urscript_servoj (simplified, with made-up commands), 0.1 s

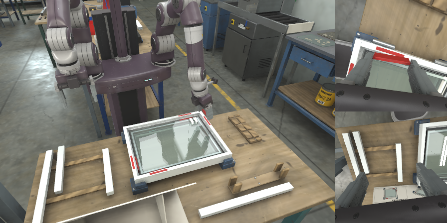R joints 12 -7 19 118 0 50 -12, 333 -246 310, 0 0 -100, 0 100 0, 94. L joints 4 24 27 114 -52 19 -40, 381 269 127, 3 26 -96, 100 5 5, 69. Torso joints 773. Base. Camera 1036 -189 741, -73 30 -61, 39 92 -1
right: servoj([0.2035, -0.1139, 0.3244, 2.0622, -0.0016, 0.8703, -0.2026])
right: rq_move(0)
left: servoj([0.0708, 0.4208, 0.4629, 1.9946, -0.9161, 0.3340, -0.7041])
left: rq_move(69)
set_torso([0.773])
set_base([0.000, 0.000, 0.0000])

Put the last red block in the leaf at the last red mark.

right: servoj([0.2036, -0.1143, 0.3244, 2.0625, -0.0002, 0.8701, -0.2036])
left: servoj([0.0480, 0.4420, 0.4887, 1.9873, -0.9813, 0.3107, -0.7456])
left: rq_move(96)
set_base([0.000, 0.000, 0.0001])
